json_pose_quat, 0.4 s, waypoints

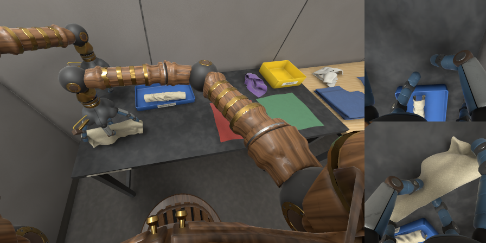R 520 254 90, 0 0 -100, 96 29 0, 27, tips 0 -19 179, 116 -1 176, -1 28 181, -118 0 176. L 805 312 105, 0 0 -100, 72 69 0, 36, tips 0 28 179, 146 0 158, 0 -28 179, -144 0 159. Base. Head -10 54. Camera 110 -9 652, 57 -10 -81, -17 -99 0
{"right": {"position": [0.520, 0.254, 0.090], "rotation": [0.000, -0.594, -0.804, 0.000], "gripper": 0.027, "thumb": [0.000, -0.019, 0.179], "index": [0.116, -0.001, 0.176], "middle": [-0.001, 0.028, 0.181], "ring": [-0.118, 0.000, 0.176]}, "left": {"position": [0.805, 0.312, 0.105], "rotation": [0.001, 0.394, 0.919, 0.001], "gripper": 0.036, "thumb": [0.000, 0.028, 0.179], "index": [0.146, 0.000, 0.158], "middle": [0.000, -0.028, 0.179], "ring": [-0.144, 0.000, 0.159]}, "base": [0.000, 0.000, 0.000], "head": [-0.172, 0.942]}

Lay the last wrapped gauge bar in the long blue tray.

{"right": {"position": [0.564, 0.145, 0.122], "gripper": 0.012, "thumb": [0.000, 0.009, 0.161], "index": [0.116, 0.000, 0.177], "middle": [0.000, -0.015, 0.153], "ring": [-0.116, 0.000, 0.177]}, "left": {"thumb": [0.000, 0.028, 0.178], "ring": [-0.146, 0.000, 0.158]}}
